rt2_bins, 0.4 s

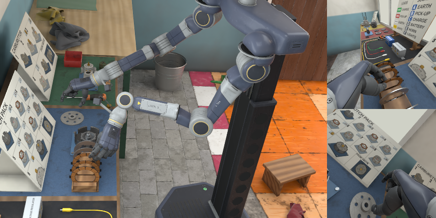R 661 -237 93, 39 -2 -92, 92 -4 40, 47, tips 15 4 124, 15 89 124, 6 44 74, -10 40 66, -21 39 60. L 630 136 107, 49 -10 -87, -21 -98 0, 0, tips 15 -39 124, 24 -54 125, 6 -54 125, -10 -40 66, -21 -39 59. Base. Camera 851 1349 1233, -30 -75 -59, -95 30 10

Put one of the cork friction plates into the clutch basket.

0 128 128 128 128 128 128 129 128 128 128 128 128 128 128 128 128 128 128 128 128 128 128 128 128 138 128 128 128 255 129 122 125 127 132 126 127 131 126 128 128 126 129 127 126 128 128 128
